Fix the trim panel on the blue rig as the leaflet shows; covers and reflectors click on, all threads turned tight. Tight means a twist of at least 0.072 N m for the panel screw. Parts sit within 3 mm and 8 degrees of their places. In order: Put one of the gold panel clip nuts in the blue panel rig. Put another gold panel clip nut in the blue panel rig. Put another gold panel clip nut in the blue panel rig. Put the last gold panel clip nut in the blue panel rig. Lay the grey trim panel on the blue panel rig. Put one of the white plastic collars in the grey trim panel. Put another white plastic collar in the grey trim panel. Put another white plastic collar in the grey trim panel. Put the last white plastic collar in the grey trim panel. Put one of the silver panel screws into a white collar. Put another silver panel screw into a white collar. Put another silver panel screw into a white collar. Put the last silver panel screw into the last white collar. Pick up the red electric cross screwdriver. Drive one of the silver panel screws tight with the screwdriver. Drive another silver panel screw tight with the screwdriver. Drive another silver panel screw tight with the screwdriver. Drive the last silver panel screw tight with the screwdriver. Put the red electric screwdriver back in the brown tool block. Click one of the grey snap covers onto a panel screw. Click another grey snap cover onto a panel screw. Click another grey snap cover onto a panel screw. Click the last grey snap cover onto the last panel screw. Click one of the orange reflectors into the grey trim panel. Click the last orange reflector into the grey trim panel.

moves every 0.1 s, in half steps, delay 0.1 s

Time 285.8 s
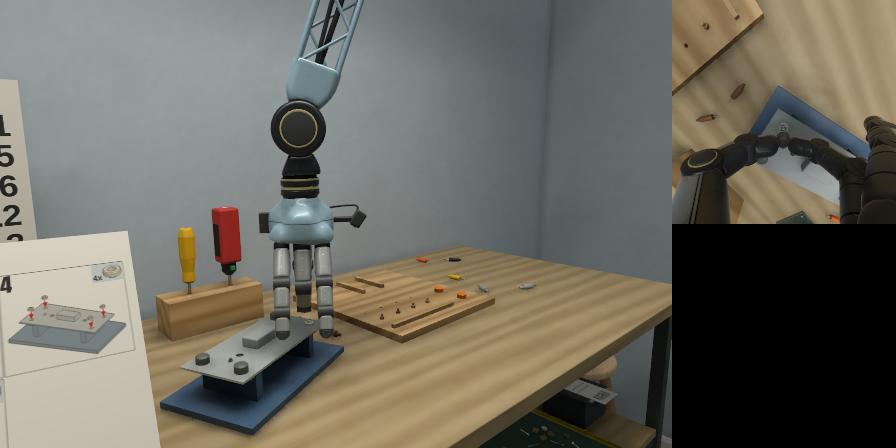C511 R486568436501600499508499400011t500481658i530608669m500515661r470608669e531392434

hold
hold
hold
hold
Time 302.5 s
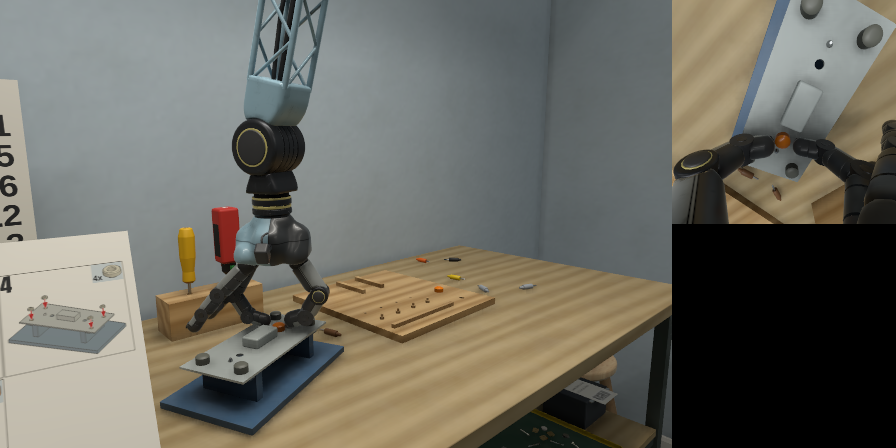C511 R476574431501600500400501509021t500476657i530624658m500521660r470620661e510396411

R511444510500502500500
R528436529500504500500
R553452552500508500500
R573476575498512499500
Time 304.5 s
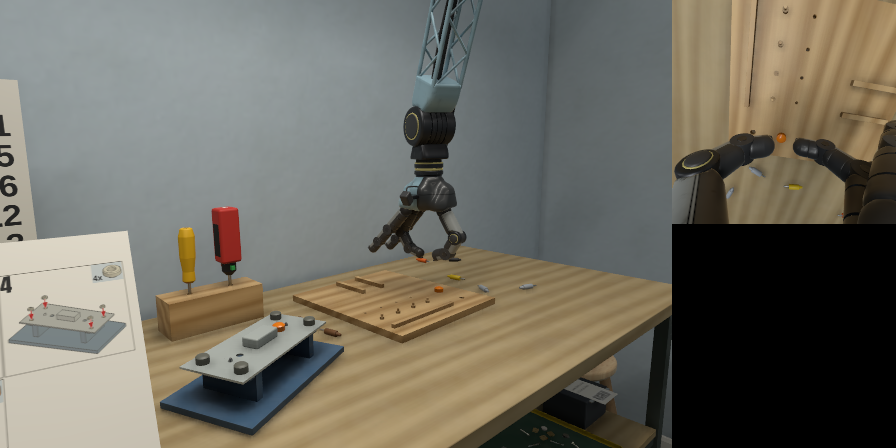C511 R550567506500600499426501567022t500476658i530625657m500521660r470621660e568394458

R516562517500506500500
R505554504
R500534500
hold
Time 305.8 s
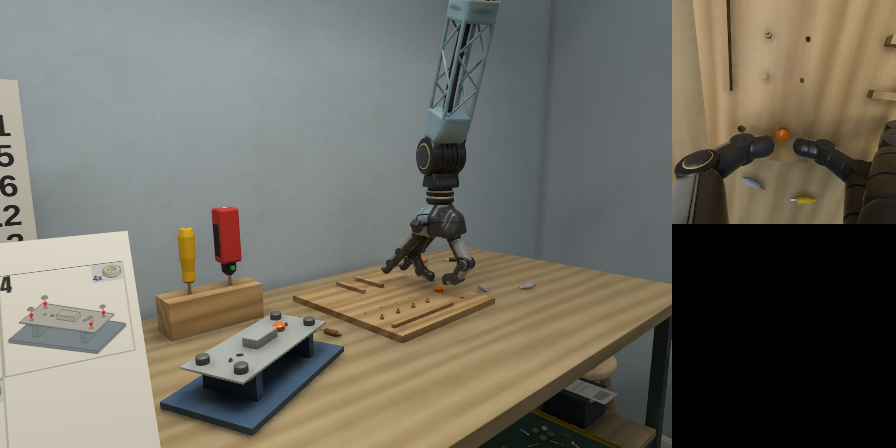C511 R555582512500600500430500571022t500476658i530625657m500521660r470621660e572409463

R500516500
R500510500
hold
hold
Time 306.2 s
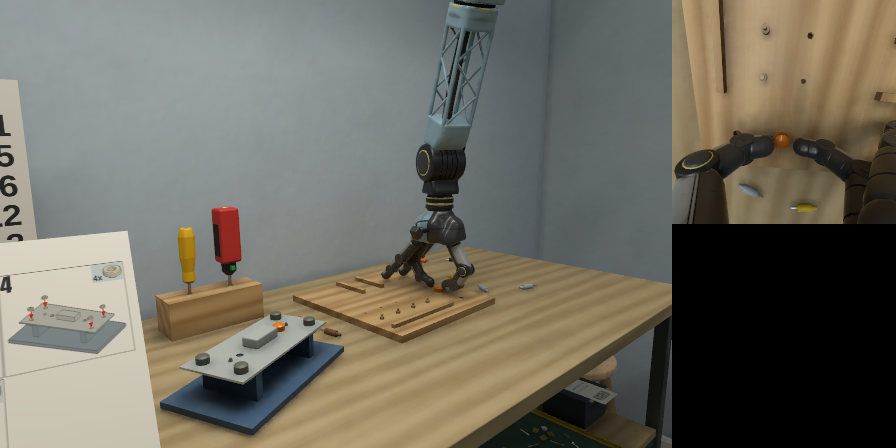C511 R555585512500600500430500571022t500476658i530625657m500521660r470621660e571412463

hold
Rt500504500m500497501r500504496
Rt500505500m500496501
Rt500505500m500495500
Rt500504500m500495500
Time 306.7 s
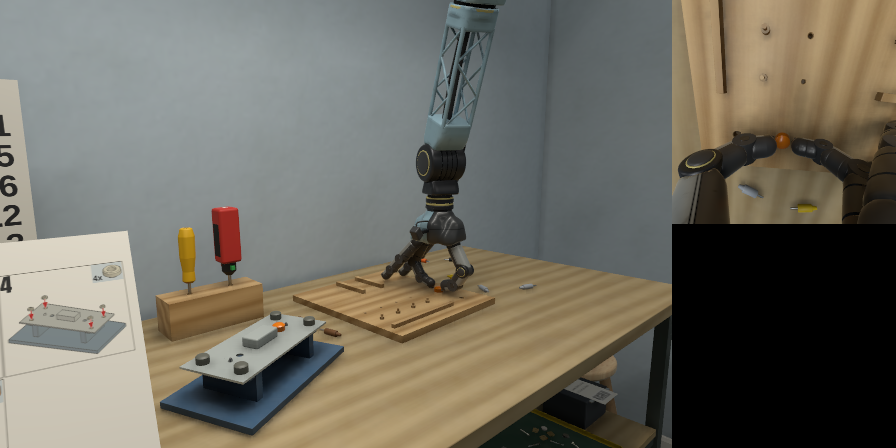C511 R555585512500600500430500571016t500480658i530625657m500518660r470620661e571412463

Rt500499500m500495500
Rt500499499m500499500
Rt500502498i500499501m500497498r500503497
Ri500495504r500499500
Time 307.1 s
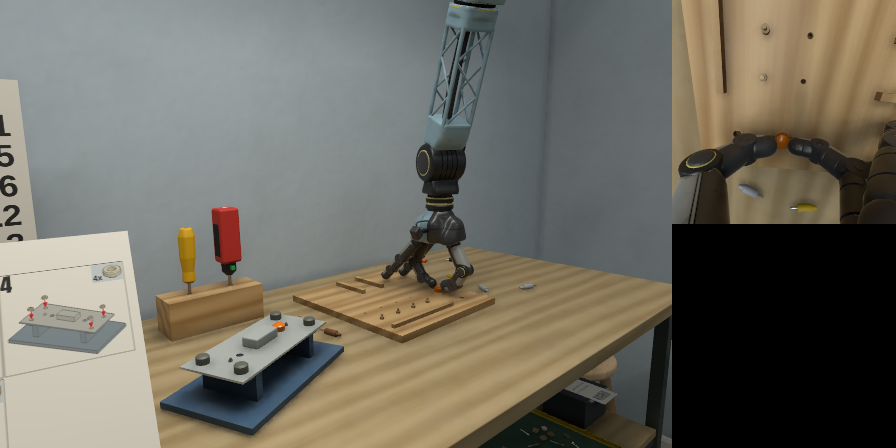C511 R555585512500600500430500571013t500479658i530625657m500515661r470620661e571412463

R500498500t500504499i500494505m500497498r500498501
R500494500t500503499i500494505r500499501
R500490500i500493505r500501499
R500484500i500494505m500496498
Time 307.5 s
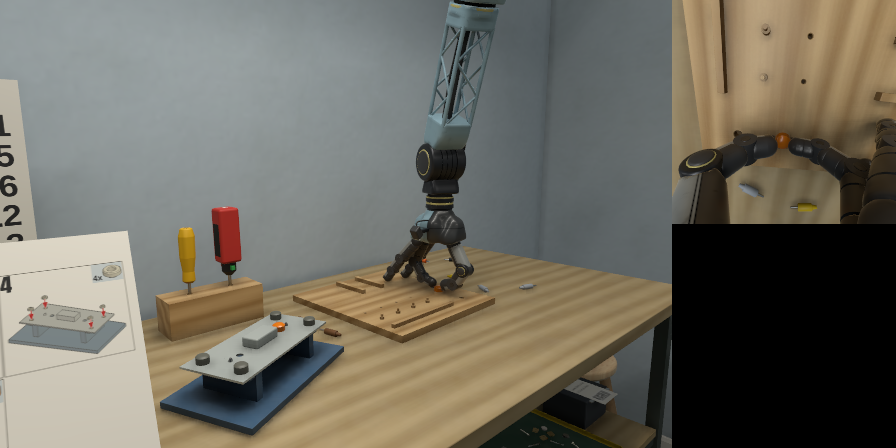C511 R555584512500600500430500571012t500480658i530618663m500515660r470614666e571411463

R500470500i500495504
R500450500r500497502
R492430489500498500500i500501499r500495503
R477416474500496500500
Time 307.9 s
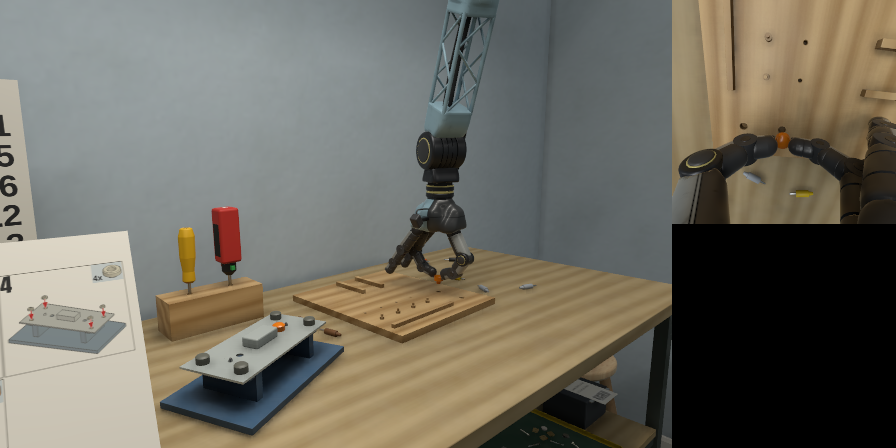C511 R555577512500600500430500571012t500480658i530612667m500515660r470614665e572406462

R453426449500492500500i500501499r500495503
R432456423498490499500i500498501
R419484406498488499500
R414496401498486499500i500497502
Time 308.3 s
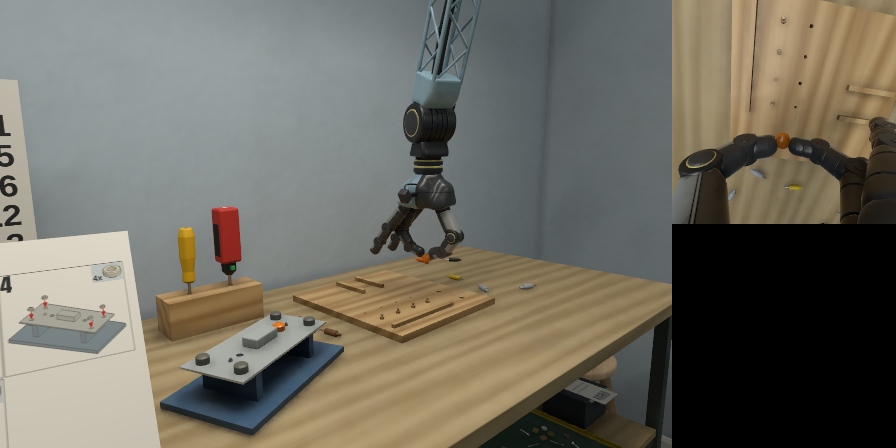C511 R544564499499600500425499567012t500480658i530612667m500515660r470609669e566391456

R414498401498486499500i500496502
R414500401498486499500
R413500403498484499500
R414500401498482499500
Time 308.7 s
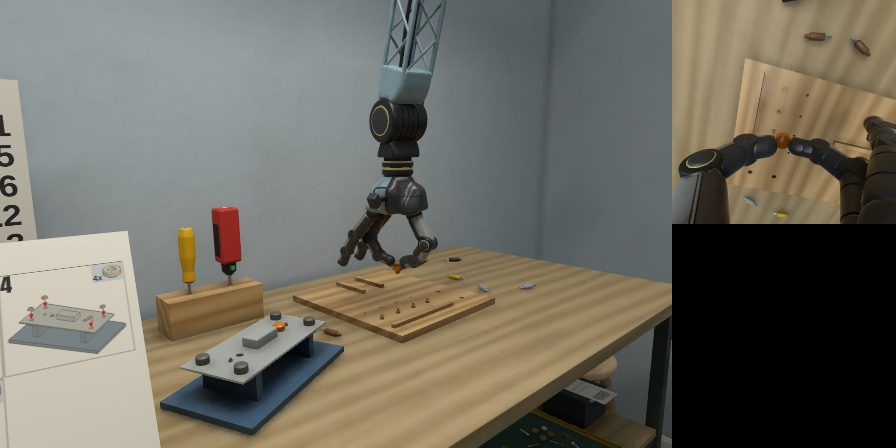C511 R526564479500600500419500559012t500480658i530608669m500515660r470608669e551387446

R414500401500484500500
R414500401500484500500
R414500401500484500500
R414500401500482500500
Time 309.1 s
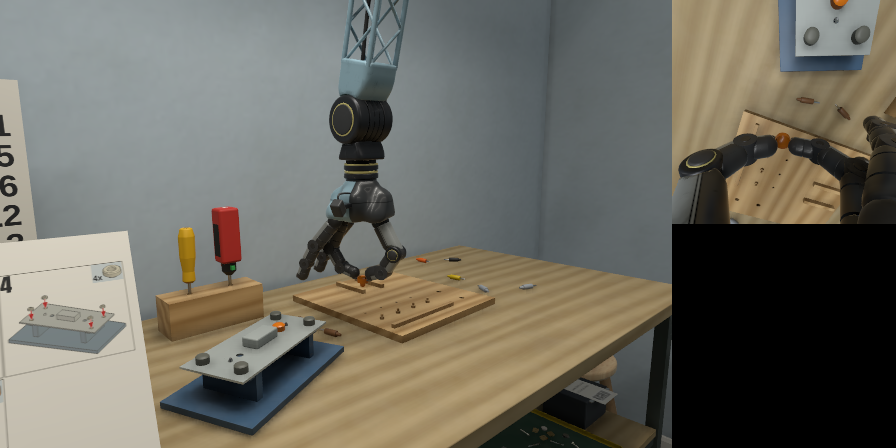C511 R508564459500600500413500548012t500480658i530608669m500515660r470608669e535385434

R414500401500484500500
R413500403500484500500
R413500403500484500500
R414500401500486500500
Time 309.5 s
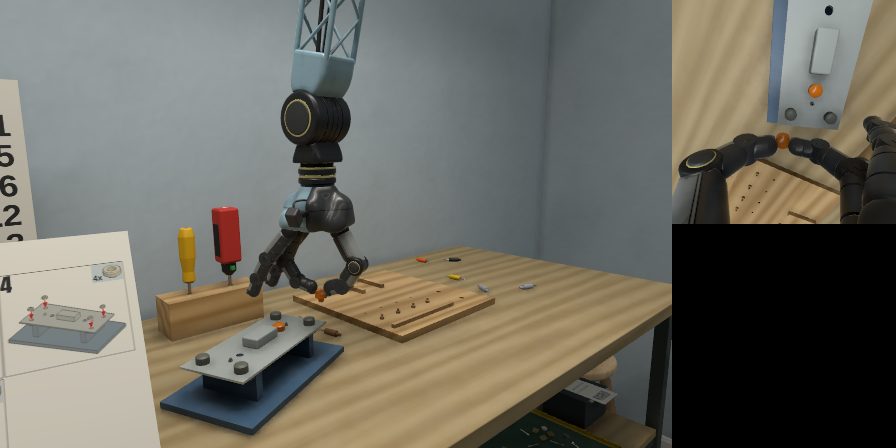C511 R490564439500600500407500538012t500480658i530608669m500515660r470608669e521385419

R418500403500488500500
R421500407500490500500
R428502419500490500500e456510426
R440508431e463516438
